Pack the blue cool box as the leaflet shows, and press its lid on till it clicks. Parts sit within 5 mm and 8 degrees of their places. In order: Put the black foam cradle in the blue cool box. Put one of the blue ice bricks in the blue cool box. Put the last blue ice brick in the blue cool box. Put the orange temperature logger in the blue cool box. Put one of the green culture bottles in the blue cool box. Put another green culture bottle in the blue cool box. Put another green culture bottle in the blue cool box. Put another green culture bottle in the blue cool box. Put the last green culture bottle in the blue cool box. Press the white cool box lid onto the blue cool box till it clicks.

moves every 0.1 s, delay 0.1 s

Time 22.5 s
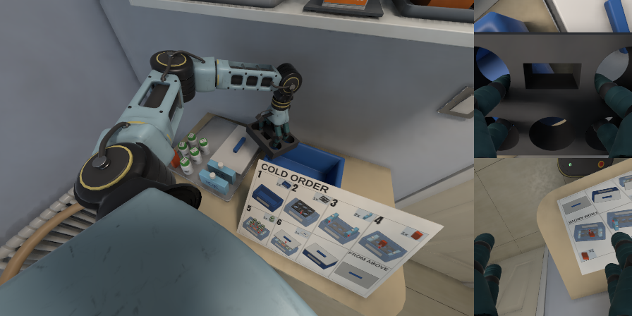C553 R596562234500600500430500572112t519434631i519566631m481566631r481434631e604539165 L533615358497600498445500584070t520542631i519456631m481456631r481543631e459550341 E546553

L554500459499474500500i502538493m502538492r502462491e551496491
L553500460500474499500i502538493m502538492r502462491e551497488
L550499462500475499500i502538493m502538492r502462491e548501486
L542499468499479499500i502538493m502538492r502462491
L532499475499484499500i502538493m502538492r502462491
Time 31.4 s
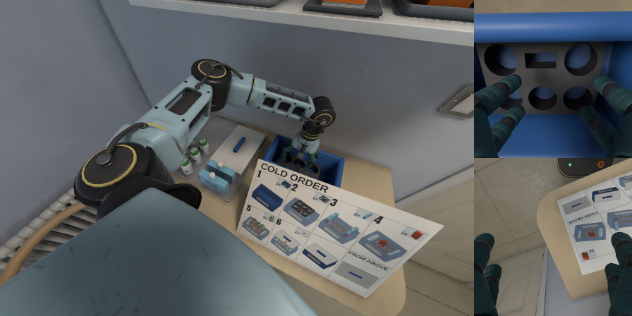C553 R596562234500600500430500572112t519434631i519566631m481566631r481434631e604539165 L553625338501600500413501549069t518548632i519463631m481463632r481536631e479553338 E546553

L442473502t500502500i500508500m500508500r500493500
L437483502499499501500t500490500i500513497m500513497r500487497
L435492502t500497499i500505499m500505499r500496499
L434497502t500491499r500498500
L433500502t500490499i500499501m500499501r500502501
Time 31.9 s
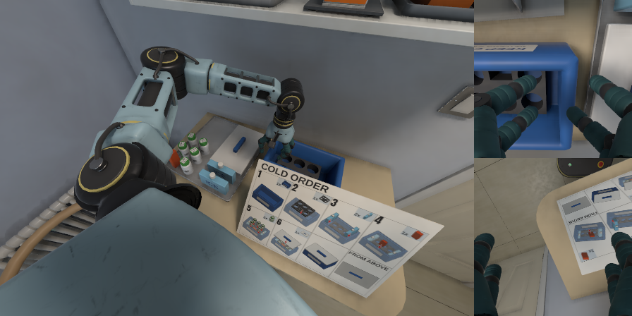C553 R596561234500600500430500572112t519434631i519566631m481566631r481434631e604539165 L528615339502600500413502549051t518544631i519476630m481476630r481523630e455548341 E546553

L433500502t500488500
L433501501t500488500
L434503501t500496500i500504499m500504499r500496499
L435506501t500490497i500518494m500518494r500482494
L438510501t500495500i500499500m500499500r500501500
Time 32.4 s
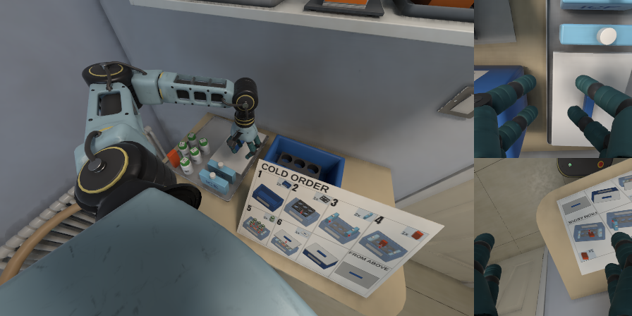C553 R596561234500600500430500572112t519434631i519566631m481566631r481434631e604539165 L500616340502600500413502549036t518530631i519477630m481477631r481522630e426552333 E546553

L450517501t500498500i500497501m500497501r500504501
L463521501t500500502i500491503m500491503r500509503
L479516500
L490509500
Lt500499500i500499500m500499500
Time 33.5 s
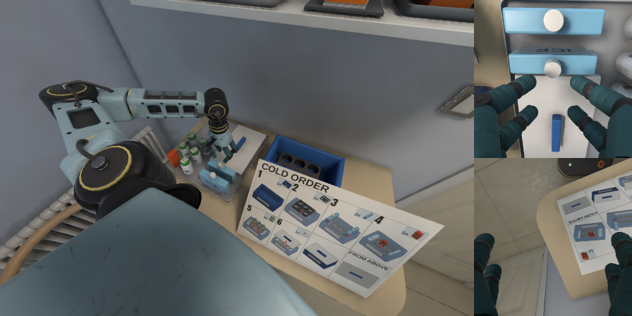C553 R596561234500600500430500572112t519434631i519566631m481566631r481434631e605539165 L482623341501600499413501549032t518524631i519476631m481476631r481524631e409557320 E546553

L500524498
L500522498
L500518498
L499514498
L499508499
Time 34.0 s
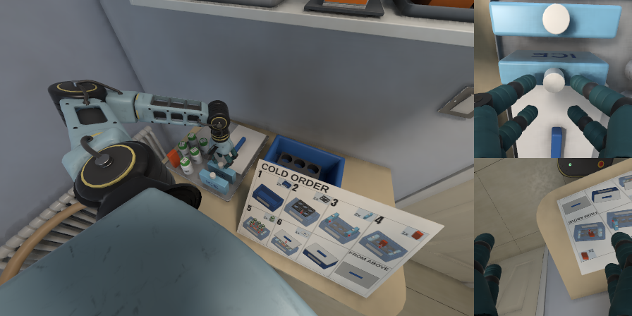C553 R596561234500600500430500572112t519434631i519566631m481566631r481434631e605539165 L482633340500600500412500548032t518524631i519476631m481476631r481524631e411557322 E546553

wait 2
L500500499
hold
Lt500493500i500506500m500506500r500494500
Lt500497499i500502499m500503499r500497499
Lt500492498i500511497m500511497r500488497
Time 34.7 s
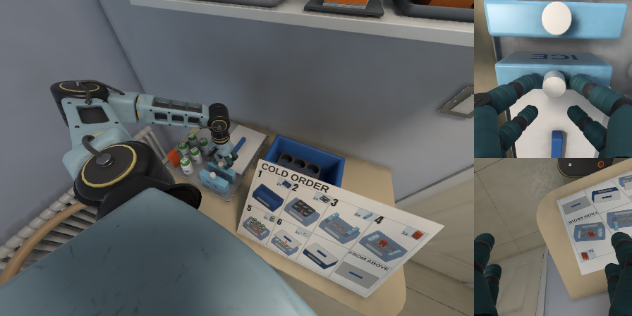C553 R596561234500600500430500572112t519434631i519566631m481566631r481434631e605539165 L482634341500600500412500548030t518523631i519477631m481477631r481523631e412557323 E546553

Lt500495500i500505500m500505500r500495500
Lt500499501i500503501
Lt500503500i500497501m500502501r500498501
Lt500498499i500502500m500501500r500499500
Lt500490497i500512496m500511496r500489496
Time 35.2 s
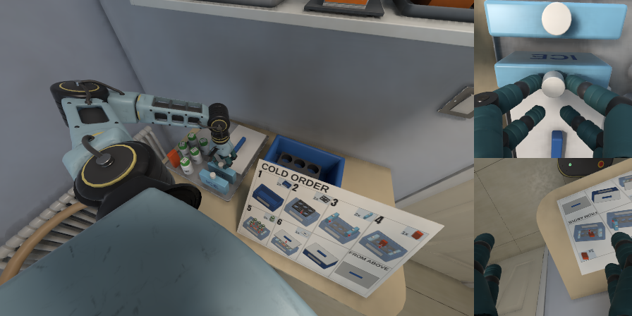C553 R596561234500600500430500572112t519434631i519566631m481566631r481434631e605539165 L482634341500600500412500548022t518519631i519481631m481485631r481515631e412557323 E546553

Lt500484494i500522491m500519491r500481491
Lt500483493i500524488m500521489r500478489
L500498499i500524488m500514492r500485492
L500490499t500484493i500525488m500514493
L500480499
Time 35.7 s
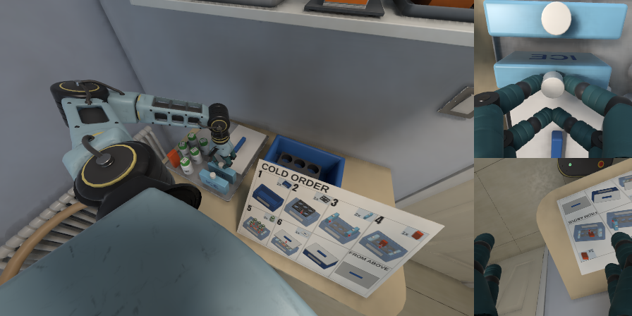C553 R596561234500600500430500572112t519434631i519566631m481566631r481434631e605539165 L482634340500600500412500548015t518516630i519484630m481494627r481505627e412557323 E546553

L502466499
L505456499500502500500
L508453500499508500500
L510456500499517501500
L514461500498526501500
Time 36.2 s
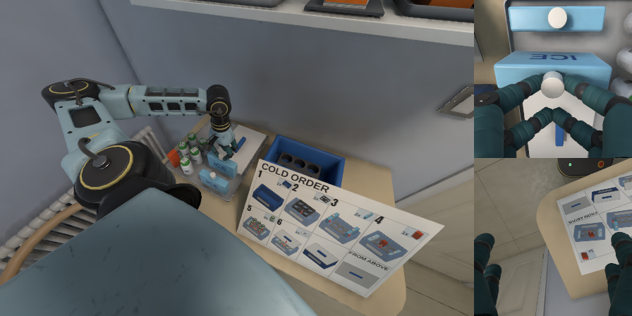C553 R596561234500600500430500572112t519434631i519566631m481566631r481434631e605539165 L484618341500600500415500553015t518515630i519484630m481494627r481505627e410556321 E546553

L517465500498532502500
L521468501499536502500
L524471501499537502500
L528475501499538502500e531486520
L531479501499538502500e533483520
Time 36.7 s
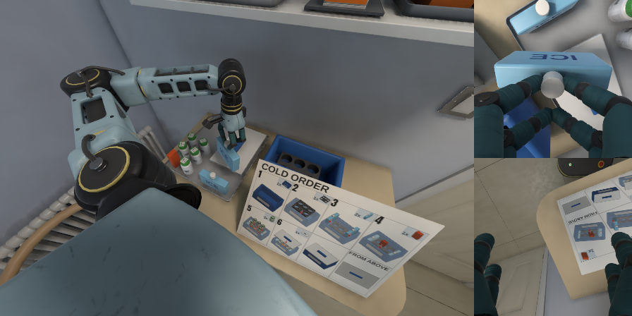C553 R596561234500600500430500572112t519434631i519566631m481566631r481434631e605539165 L493604341497600499451500587015t518515630i519484630m481494627r481505627e418553328 E546553

L534484502499537502500
L535489502500537502500
L536493501500537501500
L536496501500537501500
L537498501501537501500
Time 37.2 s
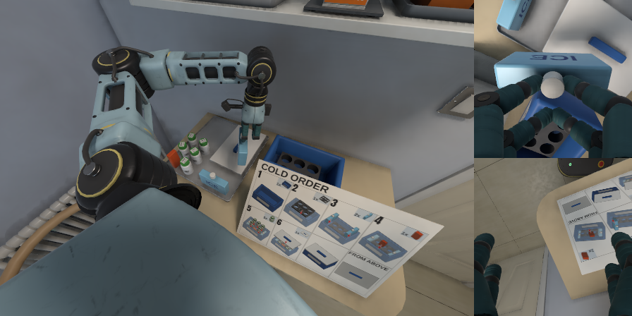C553 R596562234500600500430500572112t519434631i519566631m481566631r481434631e604539165 L508599343494600500506501600015t518515630i519484630m481494627r481505627e433547336 E546553

L538498502501536501500
L542498502501526501500
L547499503501515500500e548492505
L552499503501506500500e553492502
L554499503501502499500e555495499
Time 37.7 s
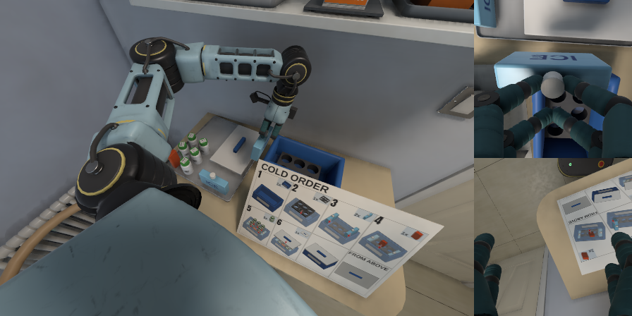C553 R596562234500600500430500572112t519434631i519566631m481566631r481434631e604539165 L527599344492600503546501589015t518515630i519484630m481494627r481505627e452544340 E546553

L548499503e548496496
L538499502
L522499501
L509498500
hold
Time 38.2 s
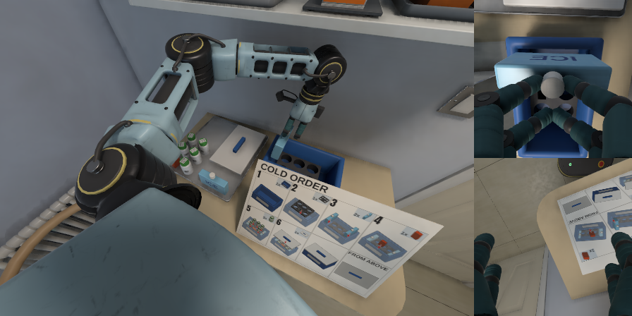C553 R596562234500600500430500572112t519434631i519566631m481566631r481434631e604539165 L544599346492600503547501588015t518515630i519484630m481494627r481505627e471542339 E546553

hold
hold
L498502501499500498500
L496505502499499497500
L496508501
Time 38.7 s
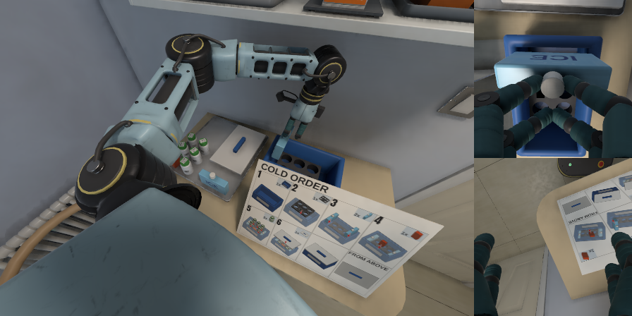C553 R596562234500600500430500572112t519434631i519566631m481566631r481434631e604539165 L544600346494600503547500588015t518515630i519484630m481494627r481505627e471542339 E546553

L497509500499499499500
L498514499
L499517500
L499513499
hold
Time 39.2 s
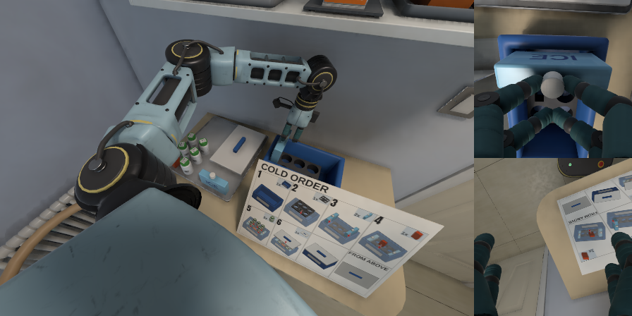C553 R596562234500600500430500572112t519434631i519566631m481566631r481434631e604539165 L544606347495600502546501589015t518515630i519484630m481494627r481505627e470545340 E546553

hold
hold
L498508500
L497519501
L496527501
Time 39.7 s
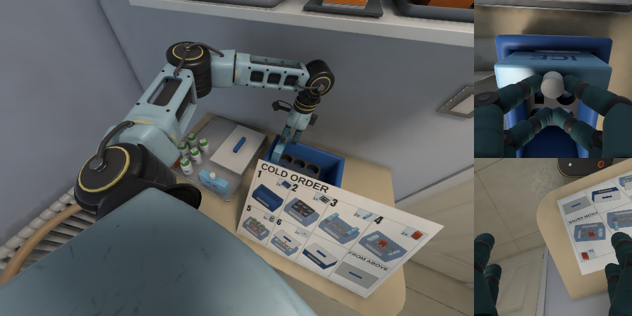C553 R596562234500600500430500572112t519434631i519566631m481566631r481434631e604539165 L543608347495600502546501589015t518515630i519484630m481494627r481505627e470546340 E546553

L496528501
L497528500
L498528500
L498527499
L498526499
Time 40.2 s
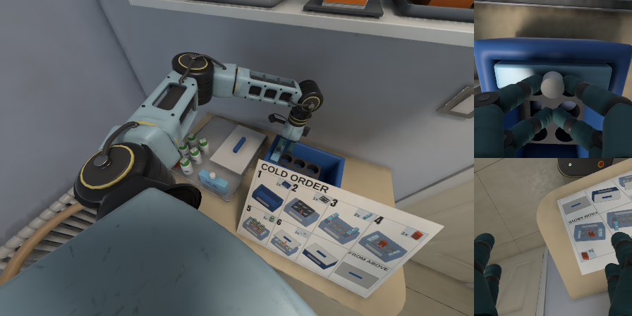C553 R596562234500600500430500572112t519434631i519566631m481566631r481434631e604539165 L543621347495600502546501589015t518515630i519484630m481494627r481505627e470551341 E546553

L498527499
L499529500
L502501503500500500500
L502501504499500500500i500522491
hold
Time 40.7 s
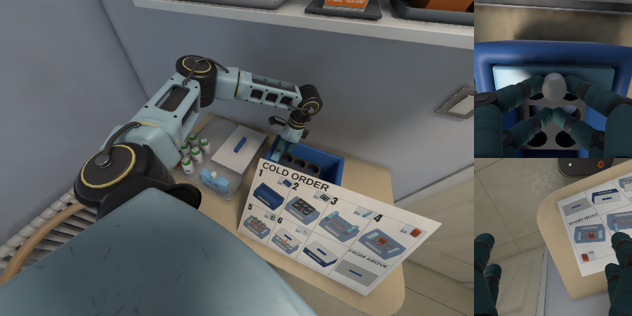C553 R597562234500600500430500572112t519434631i519566631m481566631r481434631e605539167 L543622349494600504546499589015t519516629i519484629m481494627r481505627e472552342 E546553

hold
Lt500487496i500526489
L498502499
L499501499
L499501500m500513493r500487493
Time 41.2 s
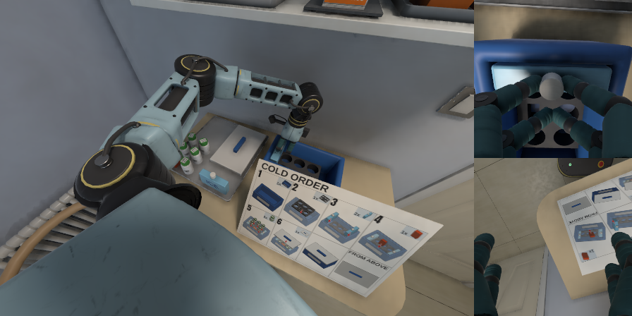C553 R596562234500600500430500572112t519434631i519566631m481566631r481434631e605539166 L543622348494600503546500589015t519515630i519483630m481494627r481505627e471552341 E546553

L499500500m500512493r500488493
L498499499t500486494
L498498499i500526488
L498494499i500527487r500487492
L499487499
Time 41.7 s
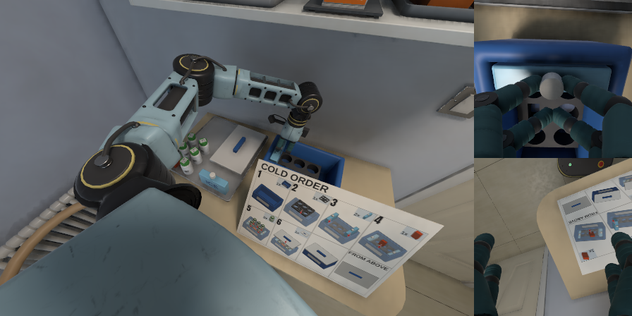C553 R596562234500600500430500572112t519434631i519566631m481566631r481434631e604539165 L542621348495600503546500589015t519514630i519483630m481494627r481505627e470551341 E546553

L499476499
L499468499i500526488m500513493
L499462499
L499460499
L499460499
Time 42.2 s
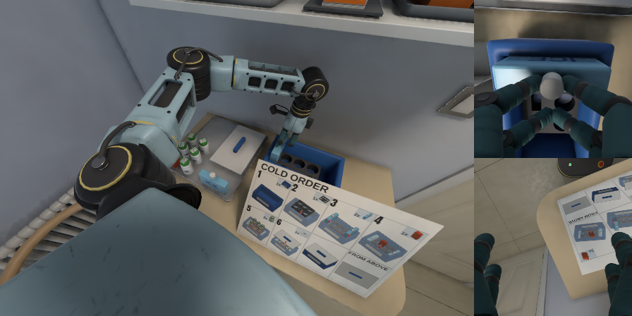C553 R596562234500600500430500572112t519434631i519566631m481566631r481434631e604539165 L542610348495600503546500589015t519515630i519483630m481494627r481505627e469548341 E546553

L499462500i500527487m500514493r500486493
L499473499
hold
hold
hold
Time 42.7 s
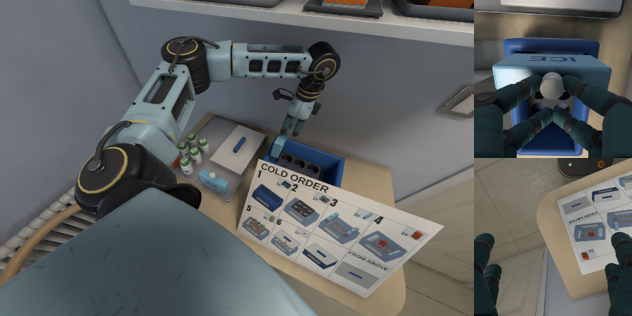C553 R596562234500600500430500572112t519434631i519566631m481566631r481434631e604539165 L542598348495600503546500589015t519515630i519483630m481494627r481505627e468543340 E546553

hold
L501503497501500502500
L503508495502500504500
L503511495
L502512497
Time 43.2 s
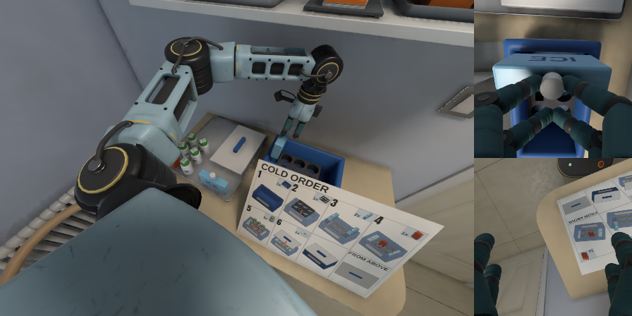C553 R596562234500600500430500572112t519434631i519566631m481566631r481434631e604539165 L543600347492600504546500589015t519515630i519483630m481494627r481505627e470543340 E546553

L500516499
L499519499e503504500
L498515499
hold
hold
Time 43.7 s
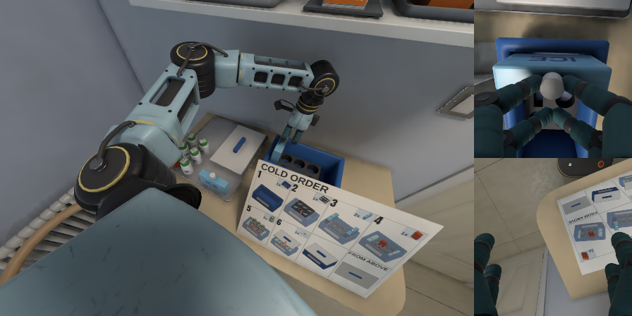C553 R596562234500600500430500572112t519434631i519566631m481566631r481434631e604539165 L544607347491600504546500589015t519515630i519483630m481494627r481505627e472545340 E546553

L499499499
hold
L499500499
L498509500
L497518500
L496525501
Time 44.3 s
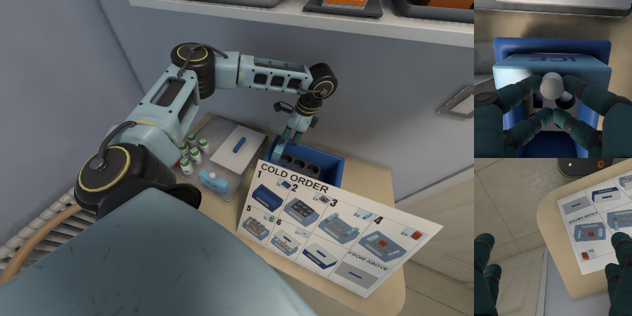C553 R596562234500600500430500572112t519434631i519566631m481566631r481434631e604539165 L543610347492600504546500589015t519515630i519483630m481494627r481505627e472546340 E546553

L496527501
L497528500
L498528500
L498528500
L498526500
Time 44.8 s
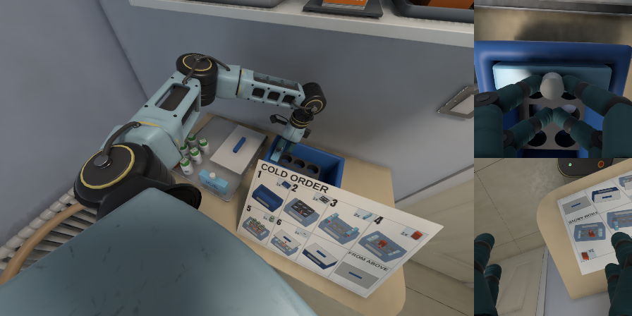C553 R596562234500600500430500572112t519434631i519566631m481566631r481434631e604539165 L543622347491600504546500589015t519515630i519483630m481494627r481505627e472551340 E546553

L498527500t500484494i500525489r500486492
L499531500
L502502504499500500500
L502502504499500500500
hold
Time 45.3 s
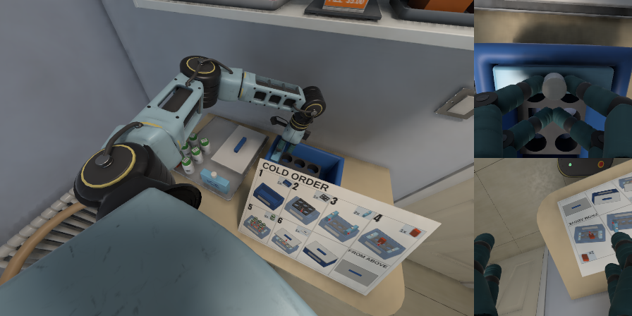C553 R597562234500600500430500572112t519434631i519566631m481566631r481434631e605539167 L544622349490599507546499589015t519516629i519484629m481494627r481505627e475552342 E546553

hold
hold
hold
L499502501
Lm500513493r500487492
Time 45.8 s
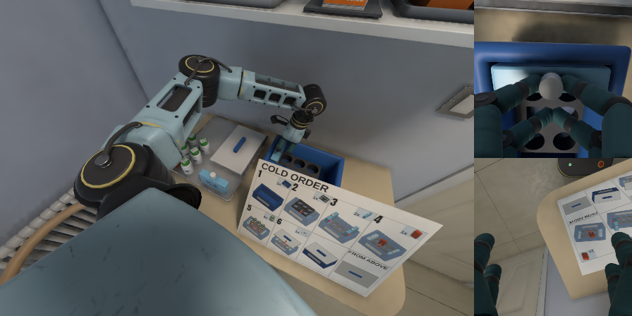C553 R596562234500600500430500572112t519434631i519566631m481566631r481434631e605539166 L543622349491599506546499589015t519514630i519482630m481494627r481505627e474552341 E546553

L499501500m500512493r500488492
L498500500m500512492
L498499499
L498497499
L499492499m500512493
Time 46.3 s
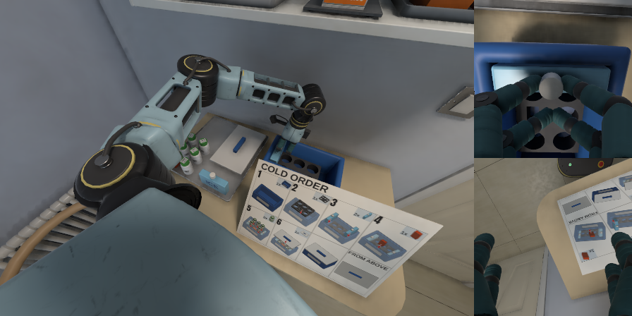C553 R596562234500600500430500572112t519434631i519566631m481566631r481434631e604539165 L543622348491599506546499589015t519514630i519482630m481494626r481505627e473552340 E546553

L499484500r500487493
L499473500
L499466500
L499461499
L499459499t500484493m500513493r500486493
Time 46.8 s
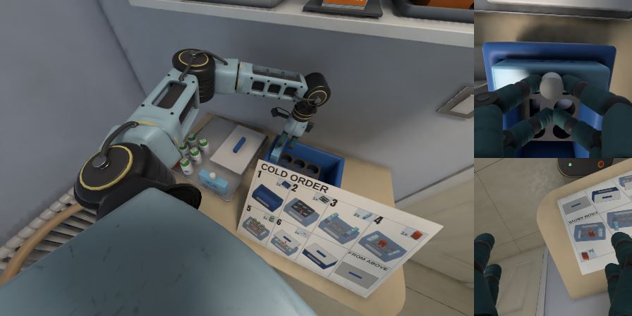C553 R596562234500600500430500572112t519434631i519566631m481566631r481434631e604539165 L542613348491599506546499589015t519514630i519483631m481494626r481505627e471549340 E546553

L499459499
L499463499
L499476499
hold
hold
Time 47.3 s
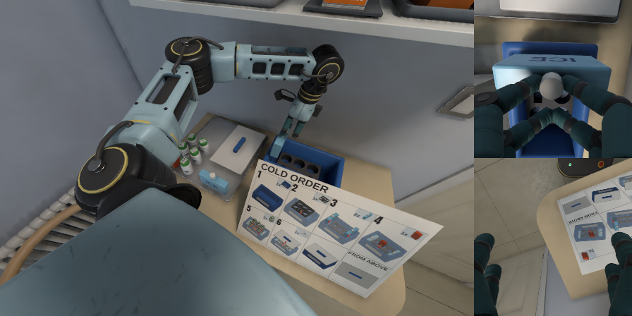C553 R596562234500600500430500572112t519434631i519566631m481566631r481434631e604539165 L543599348492599506546499589015t518514630i519483631m481494627r481505627e470543340 E546553

L499498500
hold
L499500499
L501504496499500501500
L502509495
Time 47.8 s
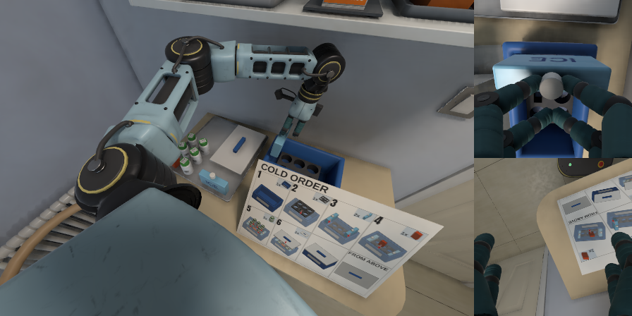C553 R596562234500600500430500572112t519434631i519566631m481566631r481434631e604539165 L543599348491599506546499589015t518514630i519483631m481494627r481505627e471543340 E546553

L502511496
L500513498
L499517499
L499518499e502504500
L499512499
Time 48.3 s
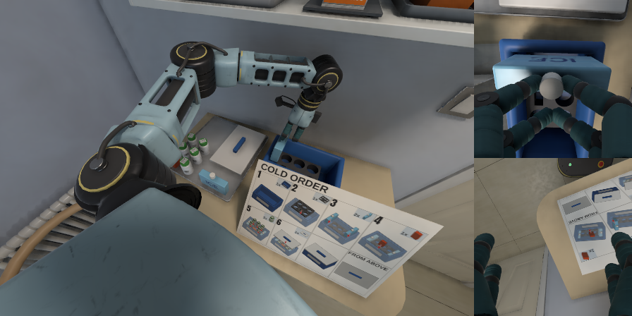C553 R596562234500600500430500572112t519434631i519566631m481566631r481434631e604539165 L543605347490599505546500589015t518514630i519483631m481494627r481505627e472545340 E546553

hold
hold
hold
L498509500
L497519500
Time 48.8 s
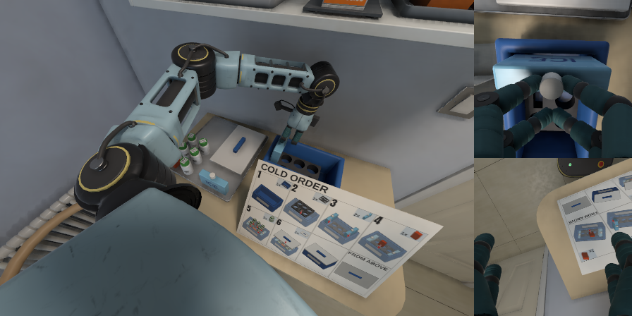C553 R596562234500600500430500572112t519434631i519566631m481566631r481434631e604539165 L543608347490599505546500589015t518514630i519483631m481494627r481505627e472546340 E546553

L496527501
L496528501
L496528500
L498527500
L498527499
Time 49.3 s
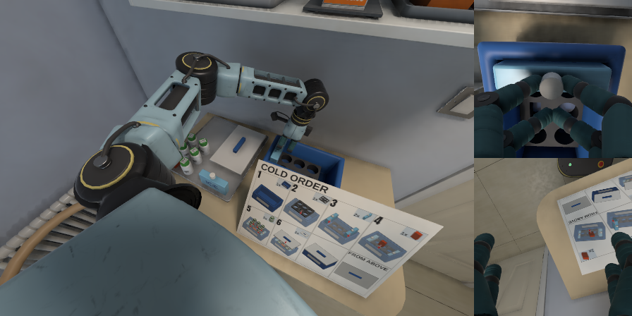C553 R596562234500600500430500572112t519434631i519566631m481566631r481434631e604539165 L542620347490599505546500589015t518514630i519483631m481494627r481505627e472550340 E546553

L498526499
L498528499
L499531500
L499531501
R503501506 L503503505499500500500
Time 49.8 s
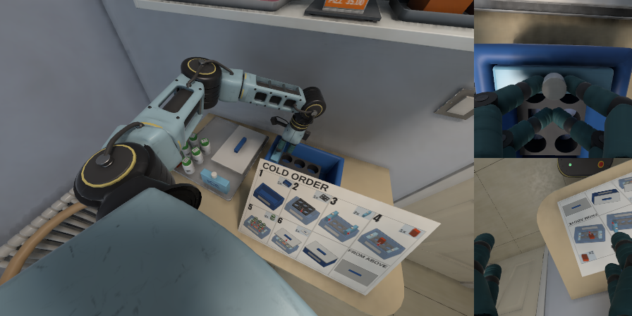C552 R597562235500600500430500572112t519434631i519566631m481566631r481434631e606540168 L544623350490599507546498589015t519516629i519485628m481494627r481505627e476553343 E546553

L503502505499500500500
hold
hold
hold
L499503501
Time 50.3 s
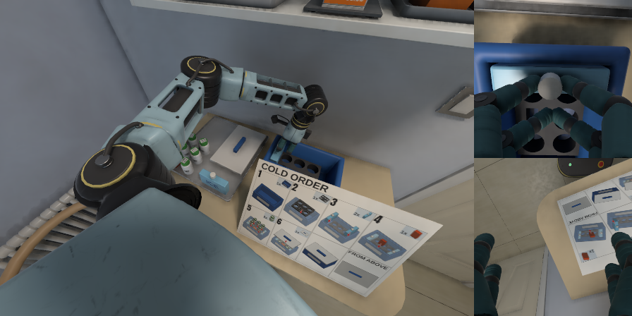C553 R596562234500600500430500572112t519434631i519566631m481566631r481434631e605539166 L543622349489599507546499589015t519513629i519482630m481494627r481505627e475552341 E546553

L499502500
Lm500512493r500487493
L498501500t500486494r500488493
L498500500
L498499500i500526489m500511493
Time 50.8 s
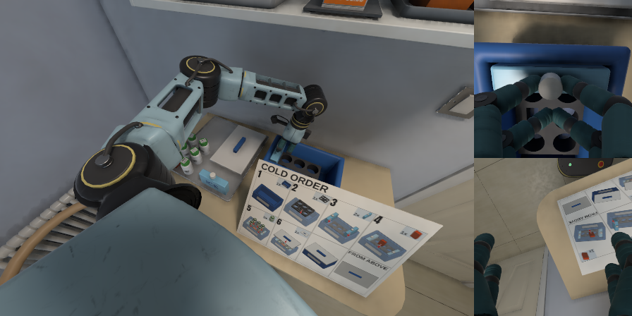C553 R596562234500600500430500572112t519434631i519566631m481566631r481434631e604539165 L543622348489599507546499589015t519514630i519482630m481494627r481505627e474552340 E546553

L498497500
L498492500m500512494
L498485499
L499474499r500487493
L499466499m500513493
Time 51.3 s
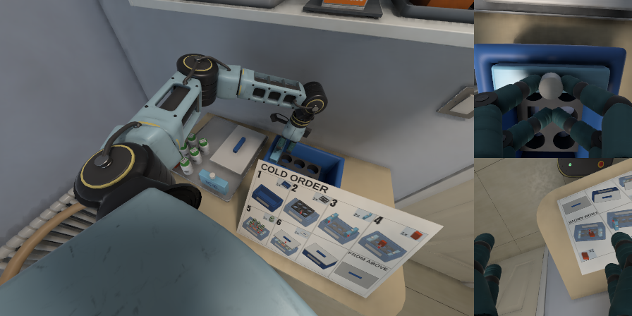C553 R596562234500600500430500572112t519434631i519566631m481566631r481434631e604539165 L542619348490599506546499589015t519514630i519482630m481494627r481505627e472551340 E546553

L499461500
L499459500
L499459499
L499462499
L499475499
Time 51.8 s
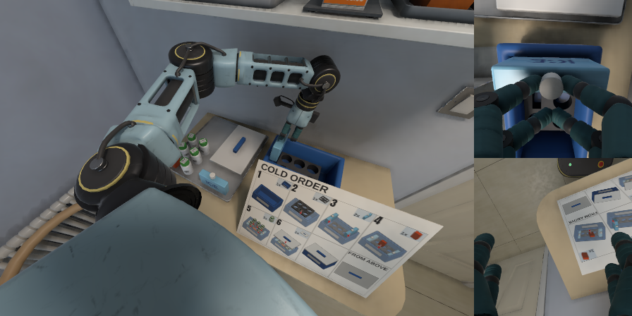C553 R596562234500600500430500572112t519434631i519566631m481566631r481434631e604539165 L542603348490599506546499589015t519514630i519482631m481494627r481505627e471545340 E546553

hold
hold
hold
L504499496500513500500
L509499493500527500500
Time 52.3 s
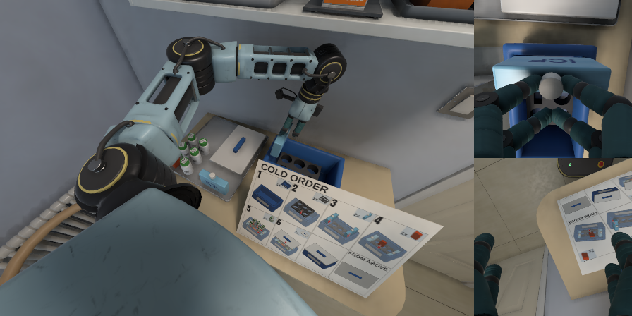C553 R596562234500600500430500572112t519434631i519566631m481566631r481434631e604539165 L542599348490599507547499589015t519514630i519482631m481494627r481505627e471543340 E546553

L513499490500537501500e511496497
L514499489500539501500
L514499489500539500500
L514499490500539500500
L514500490500539500500
